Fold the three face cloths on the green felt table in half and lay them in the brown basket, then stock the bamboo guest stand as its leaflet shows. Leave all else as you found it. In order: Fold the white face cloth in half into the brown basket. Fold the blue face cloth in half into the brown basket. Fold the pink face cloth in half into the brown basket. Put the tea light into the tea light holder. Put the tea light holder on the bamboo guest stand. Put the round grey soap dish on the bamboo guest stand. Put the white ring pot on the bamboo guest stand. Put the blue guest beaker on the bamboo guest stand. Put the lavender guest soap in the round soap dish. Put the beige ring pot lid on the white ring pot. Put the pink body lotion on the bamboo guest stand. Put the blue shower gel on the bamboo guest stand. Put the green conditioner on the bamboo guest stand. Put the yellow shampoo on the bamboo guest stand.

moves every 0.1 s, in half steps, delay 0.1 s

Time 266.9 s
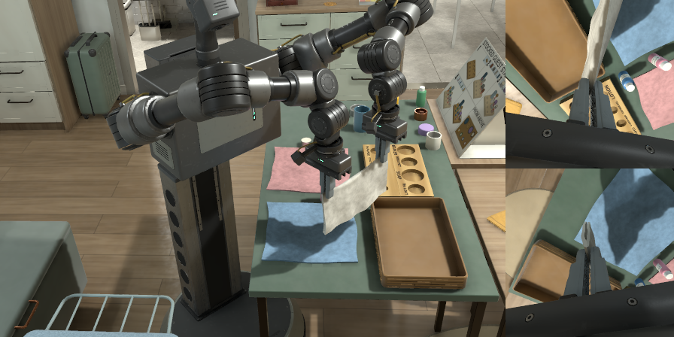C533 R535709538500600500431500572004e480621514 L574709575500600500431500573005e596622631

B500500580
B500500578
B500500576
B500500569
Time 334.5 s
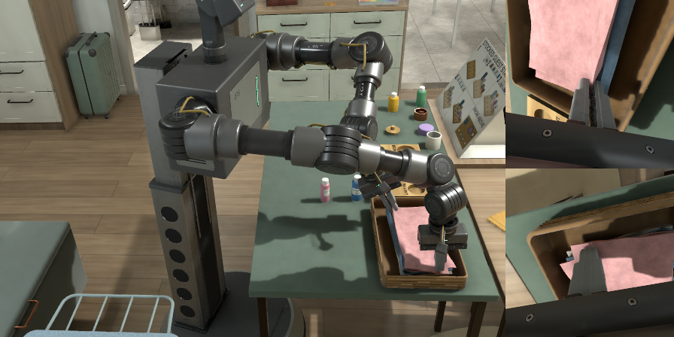C533 R604758517507600499401507508000e537670526 L585754574544590496411544507004e571653621

R508500503
R508500503499500496500
R508500503499500494500
R508500503499500494500
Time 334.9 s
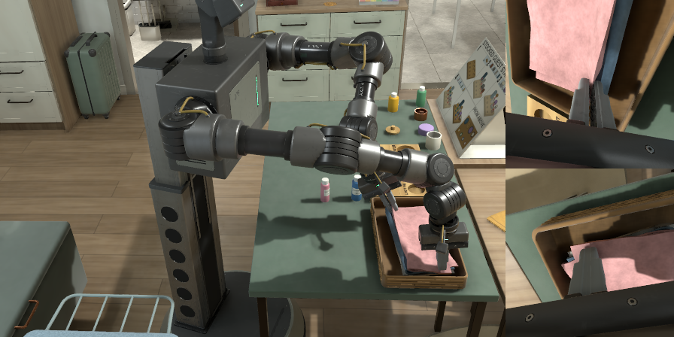C533 R605758518510599499401510508000e537669525 L585754574544590496411544507004e571653621

R508500503501500494500
hold
hold
hold
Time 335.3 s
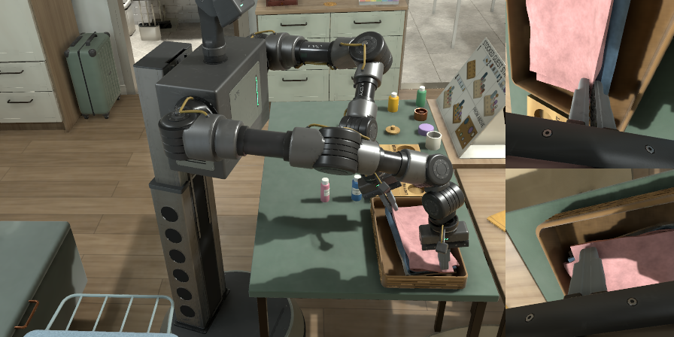C533 R607758518514599499401514508000e536669523 L585754574544590496411544507004e571653621

hold
R498500498500500502500
R494500497499500504500
R492502497499500506500
R492502497
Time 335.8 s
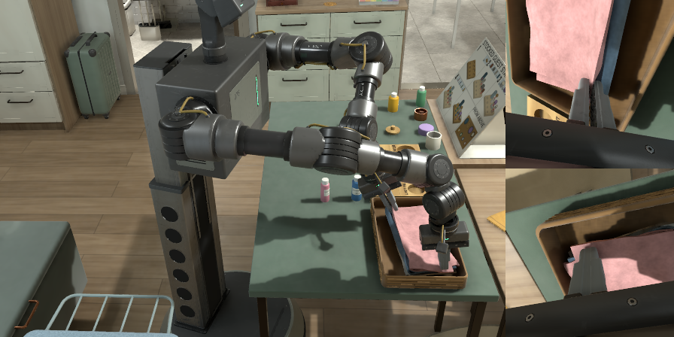C533 R606758518513599499401513508000e536669524 L585754574544590496411544507004e571653621

R490502497501500504500
R489500495501500506500
R489500495501500506500e504512512
R492500497501500506500e504512514
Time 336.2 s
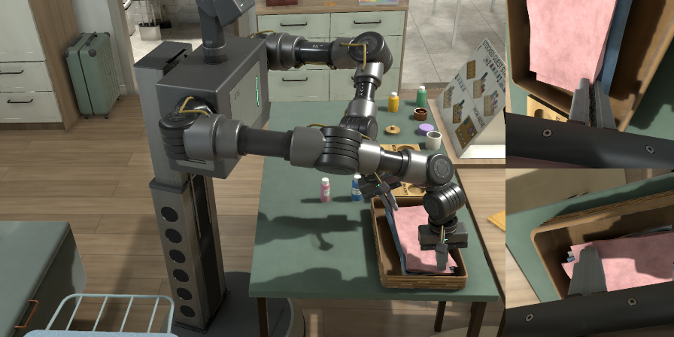C533 R604758517509600499401509508000e537669525 L585754574544590496411544507004e571653621

R492502499
R492502499501500506500 L500500500
R492500497
R490498497499500506510
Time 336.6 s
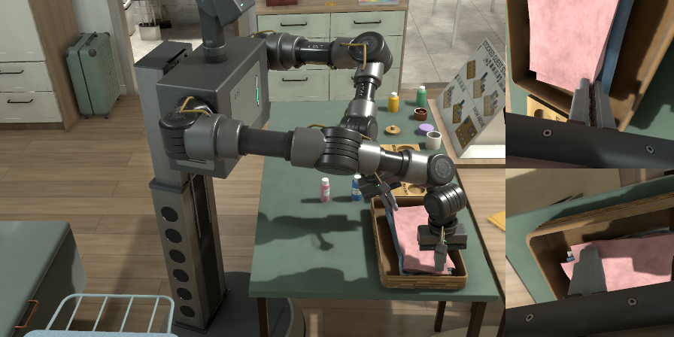C533 R603758517506600500401506508000e537671527 L585754574544590496411544507004e571653620

R490486497499500504507
R492476499500500502510
R492470501
R490470501500500500519
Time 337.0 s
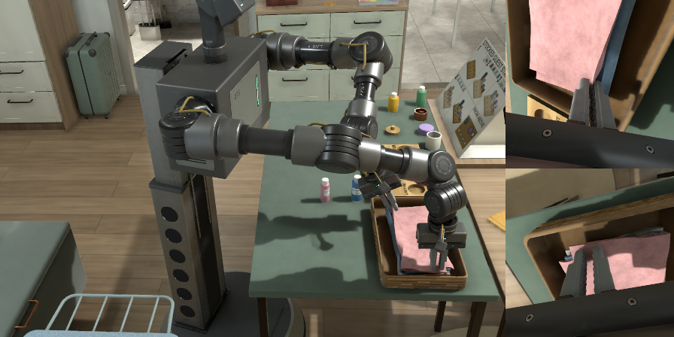C533 R601756517503600500400503508005e537669526 L585754574544590496411544507004e571653620

R484478502
R478486503500500498519
R474492504
R474490504499500496514
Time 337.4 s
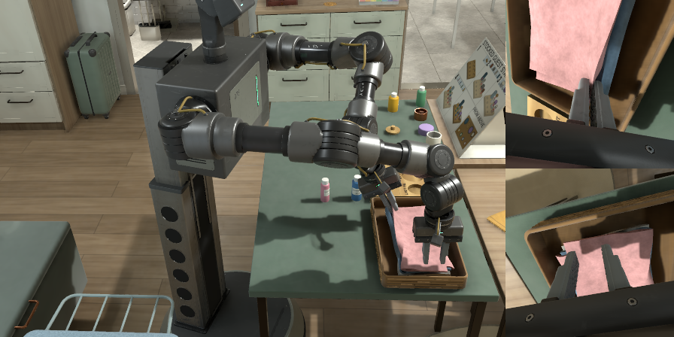C533 R598752517504600500400504508037e535662520 L585754574544590496411544507004e571653620

R474492504
R475492506500500498515
R475492506502500498500
R476492503
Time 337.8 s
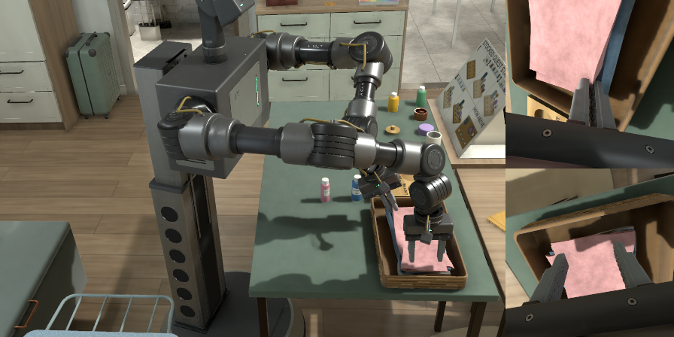C533 R593750518506600499401506508065e531657511 L585754574544590496411544507004e571653621

R484494502
hold
R498500500
hold
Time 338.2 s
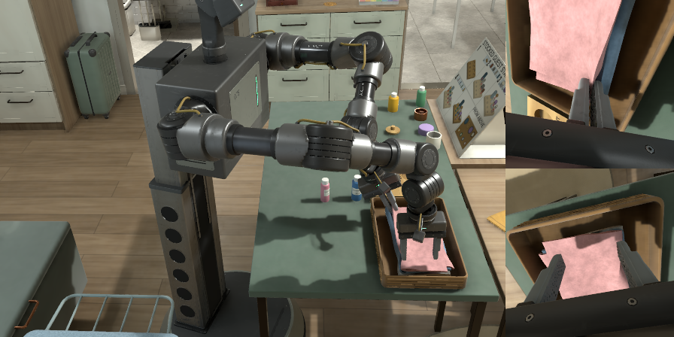C533 R590749518507600500401507508066e529655507 L585754574544590496411544507004e571653620

hold
R498508500499500494491
R496514503498500488484
R494518503498500484500
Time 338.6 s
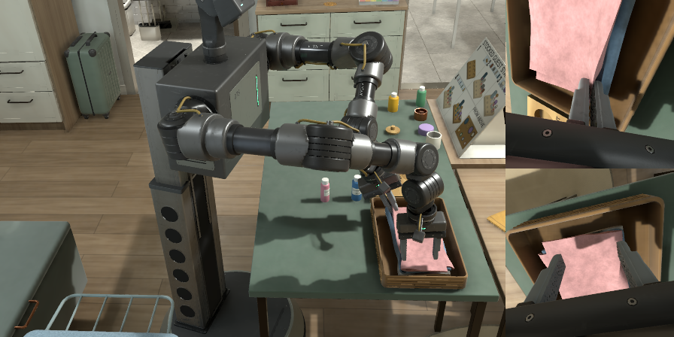C533 R590749518508600500401508508066e528656506 L585754574544590496411544507004e571653620

R496516503500500486500
R496516503501500490500
R498512502
R500512502
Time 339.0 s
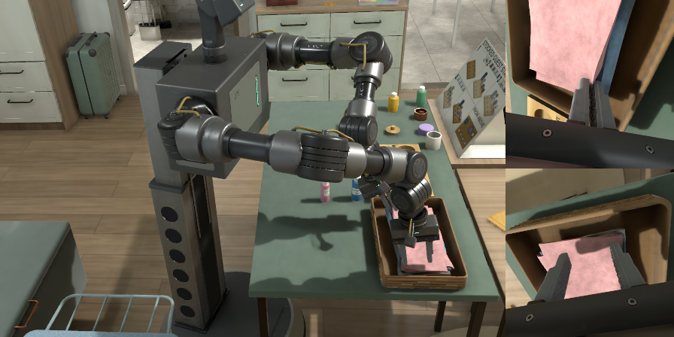C533 R589753519517599499402517508050e525657500 L585754574544590496411544507004e571653621

R502510500
R504506499
R508502501
R510500501
